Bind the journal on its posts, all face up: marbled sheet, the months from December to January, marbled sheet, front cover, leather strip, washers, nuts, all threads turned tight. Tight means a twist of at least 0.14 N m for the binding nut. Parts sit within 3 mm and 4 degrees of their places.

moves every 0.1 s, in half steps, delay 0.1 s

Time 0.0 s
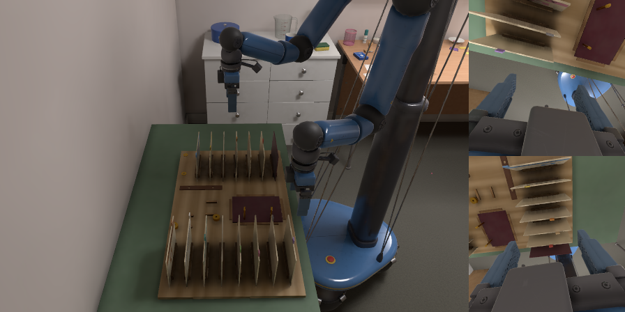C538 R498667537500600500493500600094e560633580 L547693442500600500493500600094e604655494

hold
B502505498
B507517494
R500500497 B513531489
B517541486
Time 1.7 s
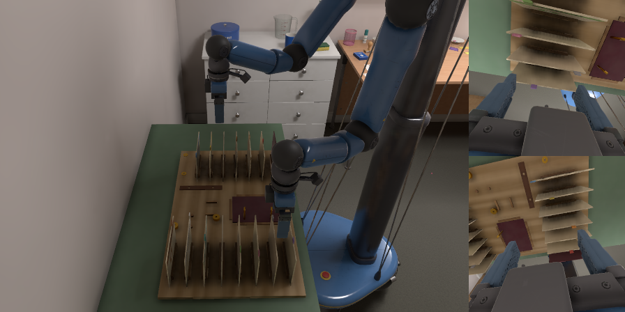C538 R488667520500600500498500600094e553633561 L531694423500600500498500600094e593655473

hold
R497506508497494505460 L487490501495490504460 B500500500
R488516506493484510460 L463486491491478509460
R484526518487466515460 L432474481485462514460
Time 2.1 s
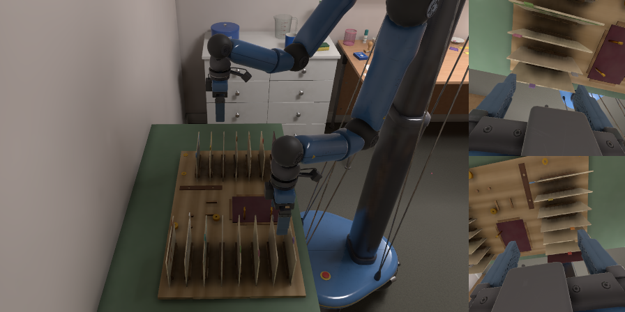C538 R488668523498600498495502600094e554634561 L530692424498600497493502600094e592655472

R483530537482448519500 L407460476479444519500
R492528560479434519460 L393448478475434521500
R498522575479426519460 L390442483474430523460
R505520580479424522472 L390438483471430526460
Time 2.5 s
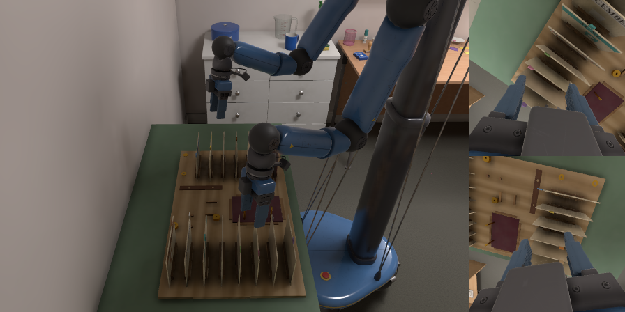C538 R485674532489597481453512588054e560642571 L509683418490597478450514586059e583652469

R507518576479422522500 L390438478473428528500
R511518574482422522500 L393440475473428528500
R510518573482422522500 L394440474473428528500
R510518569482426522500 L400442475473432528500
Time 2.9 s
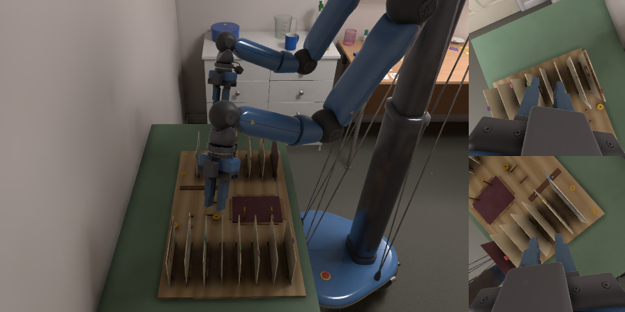C538 R487678549490591459411510544026e567648584 L485670414490587452411514543026e565644468

R511514564485436521500 L410444482476438527500
R510510549490454515500 L437458489481454521500
R508506530493470510500 L463472493488472514500
R505502513497484505500 L486488495495486507500
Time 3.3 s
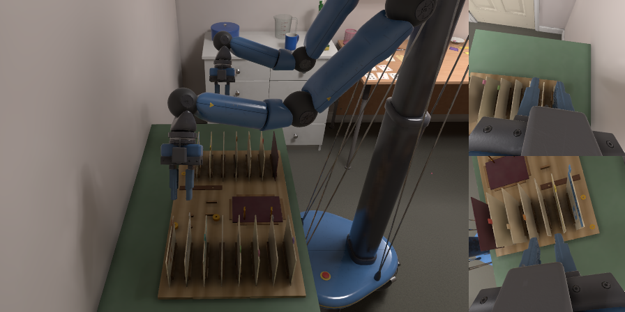C538 R489681561499585447400500503026e568649592 L467659411499577436400501503026e545630468

L498496496
hold
hold
hold
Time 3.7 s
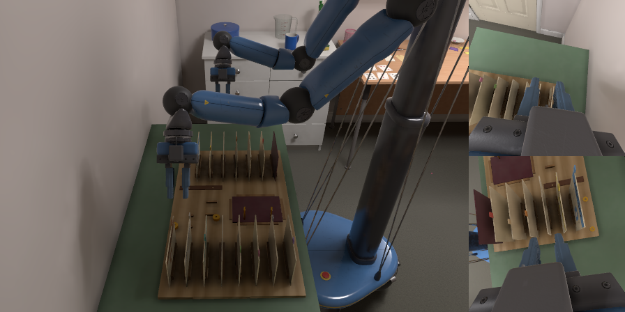C538 R489681562500585447400499498026e567648593 L466658410500576436400499499026e542627468

hold
R500502500 L502502501
R502510501e500512500 L502510501e502514501
R503524500e500526500 L501524498e500526500
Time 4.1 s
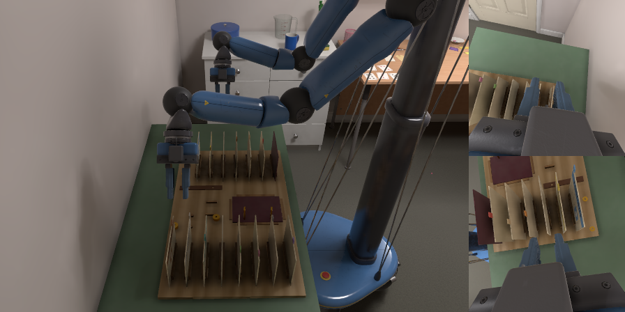C538 R489682562500585447400499498026e567648592 L466659410500576436400499499026e542627468

R501536498e500538500 L501536498e500536500
R498544499e500542500 L500544500e502542501
R499554502e503544500 L499554502e502544501
R499548502e503542500 L499548502e502542501
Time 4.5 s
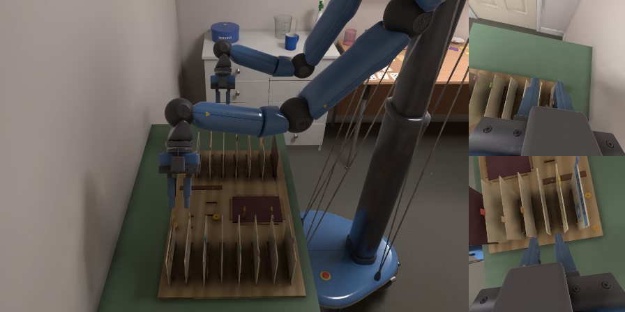C538 R489691562500585447400499498026e568656592 L466668410500577436400499499026e543635468

R502540501e500540500 L500540500e500540500
R503536500e500540500 L503536500e500540500
R503538500e500540500 L503538500e500540500
R500540500e500540500 L500540500e500540500
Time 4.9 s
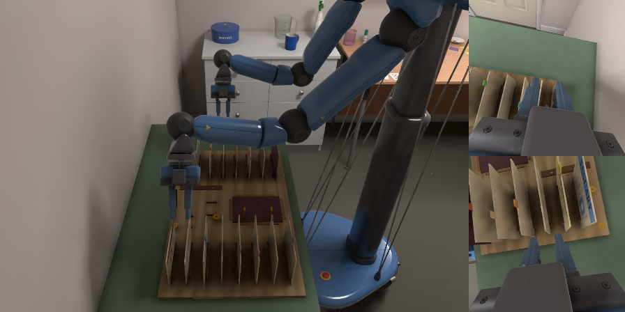C538 R489700562500585447400499498026e568665593 L466677410500576436400499499026e543644468

R500540500e500540500 L500540500e500540500
R500538500e500540500 L500538500e500540500
R500536500e500540500 L500536500e500540500
R500538500e500540500 L500538500e500540500
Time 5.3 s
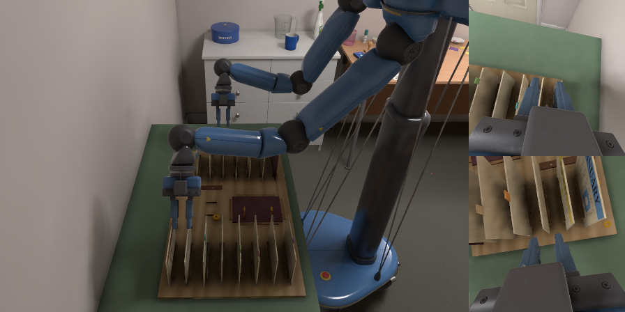C538 R489709562500585447400499498026e568674592 L466687410500577436400499499026e543653468

R500540500e500540500 L500540500e500540500
R500540500e500540500 L500540500e502542501
R500534500e500540500 L502534501e500542500
R500522500e498536499 L502522501e500536500
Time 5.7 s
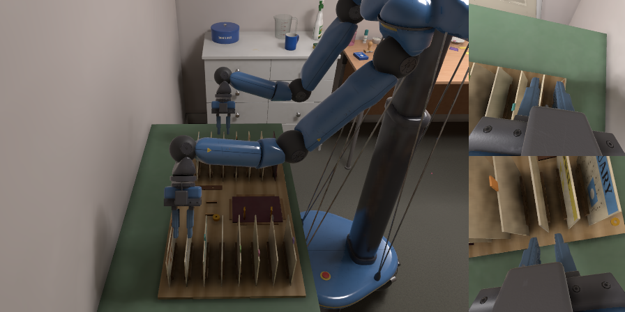C538 R489718562500585447400499498026e568683592 L466695410500576436400499499026e543662468

Re500520500 L500510500
hold
R502500501
hold
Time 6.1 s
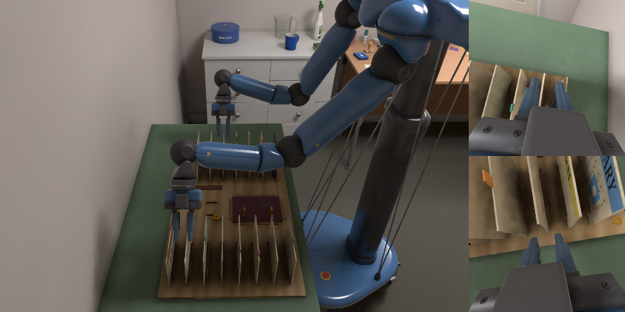C538 R489720562500585447400499499026e567688593 L466697410500576436400499499026e542667468

hold
R500506486
R499510470
R501516454
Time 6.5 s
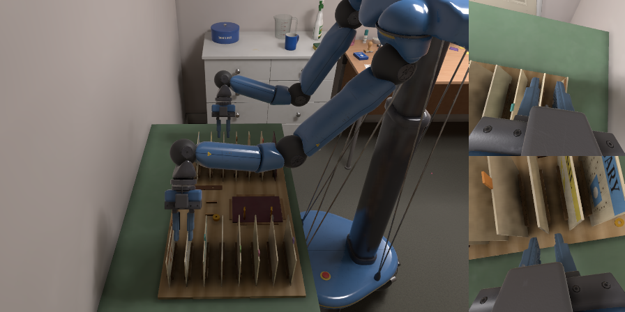C538 R489721560500585447400499499026e568688592 L466697410500576436400499499026e542667468

R502520442500502500492
R501516450
R502510467
R500506483
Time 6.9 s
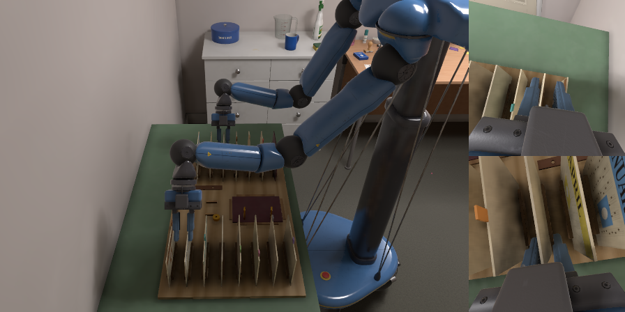C538 R489725549500585447400499499018e568688589 L466698410500577436400499499026e542667468

R501502496
hold
R502498501500500500482
hold
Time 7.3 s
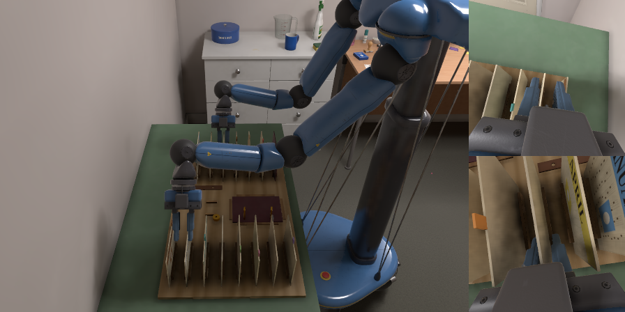C538 R489725548500585447400499499011e568688588 L466697410500576436400499499026e542667468

R500500500
hold
R500496500
R500480500
R500460500
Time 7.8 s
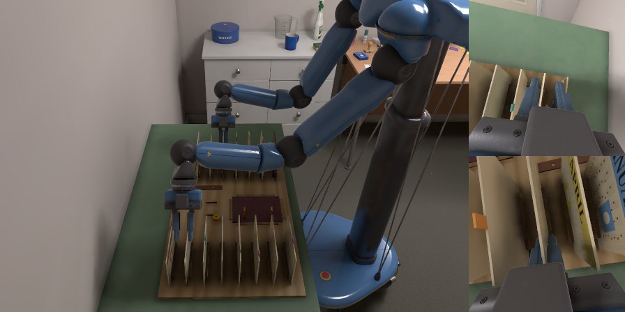C538 R489725548500585447400499499006e568688588 L466698410500577436400499499026e542667468

R500438500
R500426500
R502452501
R502484501
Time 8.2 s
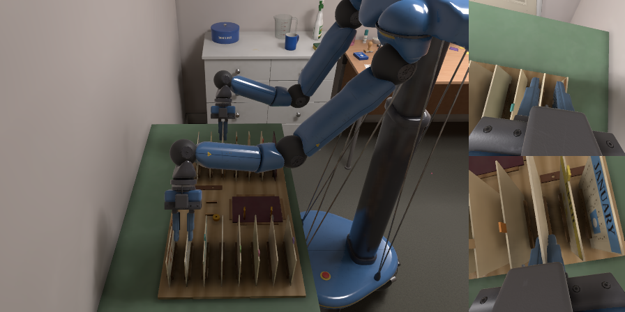C538 R489712548499585447400499499006e565687588 L466698410500576436400499499026e542667468

hold
hold
R499484487497504498500
R500462473491510496500
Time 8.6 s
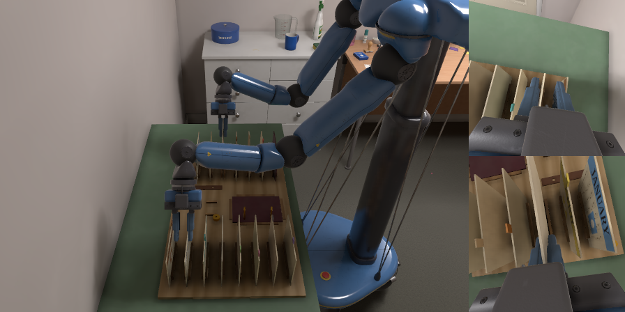C538 R489710548500585447400499499006e565686588 L466698410500576436400499499026e542667468

R500438448483524493500
R502422425475536487500
R508418410468542482500
R515424400465544480500
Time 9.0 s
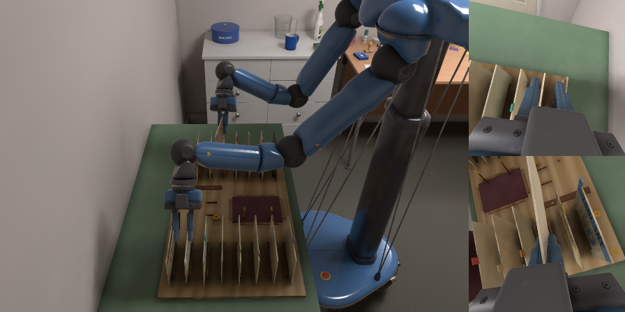C538 R489698538495578438402506516006e564686585 L466698410500576436400499499026e542667468

R531444394464548475500
R546468393465548470500
R560498398464546467500
R569524407466544468500
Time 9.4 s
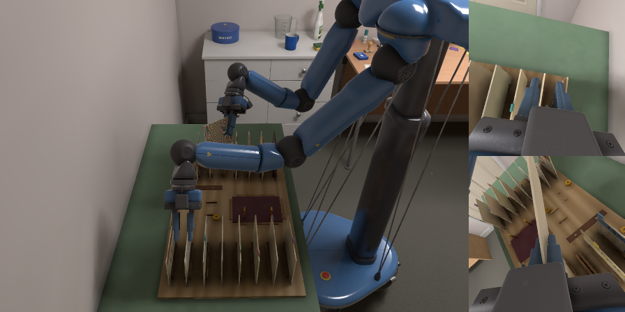C538 R495686514483562423416532545006e572689581 L466698410500576436400499499026e542667468

R571536413469540468500
R573540417473538469500
R573538414475536470500
R574536413474534471500
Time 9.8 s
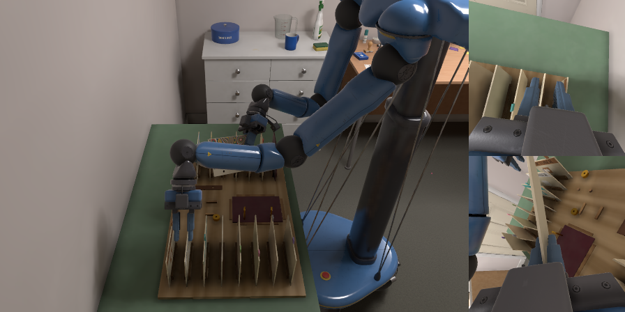C538 R511692494471549418444561556006e590694582 L466697410500576436400499499026e542667468

R572540419471534472500
R569550431469536471500
R557564462466534471500
R542578493462530473500
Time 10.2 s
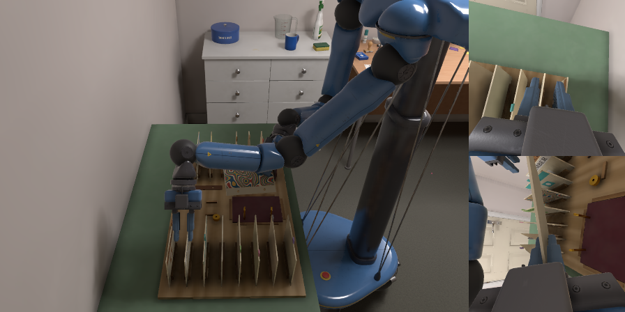C538 R526701476458539418476582551006e600696585 L466698410500577436400499499026e542667468

R529576508466524478500
R518558513478516487500
R507534510487508494500
R502516504
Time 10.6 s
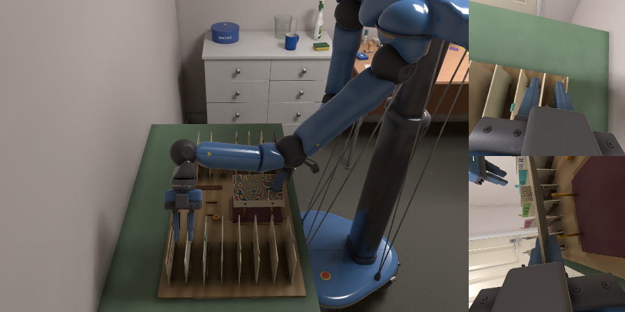C538 R533716476449527419498595533006e606696592 L466697410500576436400499499026e542667468

hold
hold
hold
R497498500
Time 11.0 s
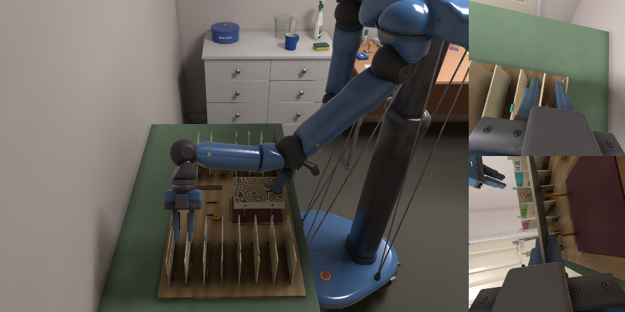C538 R534718477448526419499595531006e606696593 L466698410500577436400499499026e542667468

R496498499
R497502500
R500504500
R500506500
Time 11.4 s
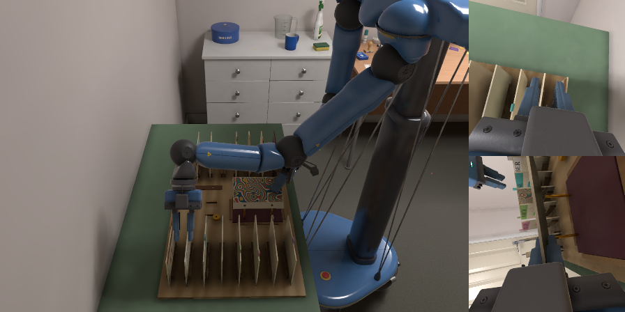C538 R533718477448526419499595531006e606696592 L466698410500577436400499499026e542667468

R500508500
R500512500
R500516500
R500522500
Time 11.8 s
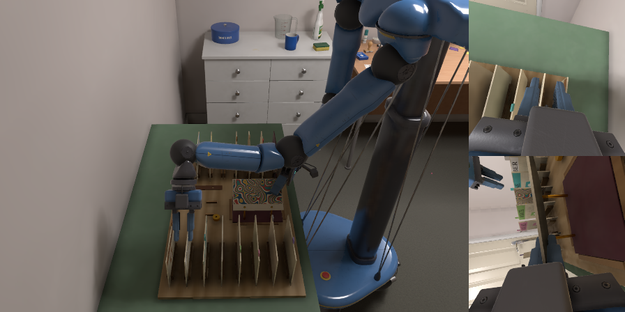C538 R533721477448526419499595531006e606696592 L466698410500577436400499499026e542667468

R502528501
R502530501
R500530500
R500528500
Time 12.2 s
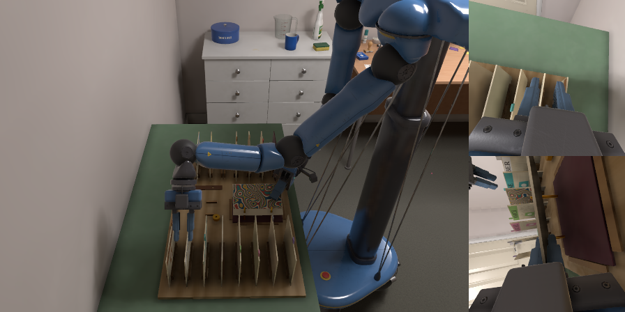C538 R533727477448526419499595531006e605696591 L466698410500577436400499499026e542667468

R502528501
R500516500
R500504500
hold
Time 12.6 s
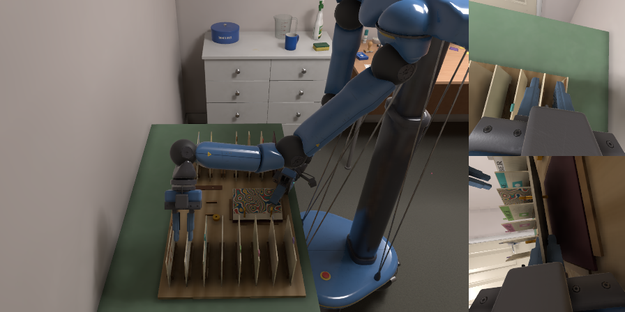C538 R533731477448526419499595531006e605696590 L466698410500577436400499499026e542667468

hold
hold
R500500500500500500510 L501508516
R500500500500500500509 L500518534
L499536556
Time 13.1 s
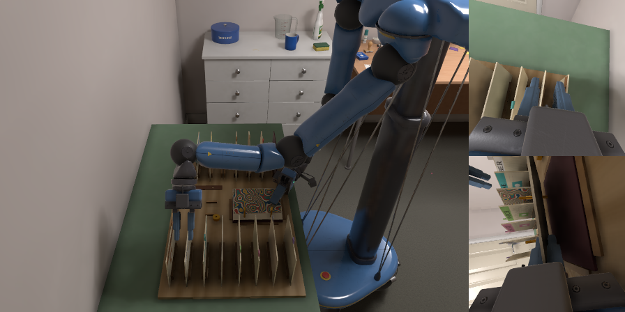C538 R533732477448526419499595531009e605696590 L466699413500577436400499499026e543667468

L499550570
L499564570
R502498501 L498570562
R514498505500496500500 L500570549
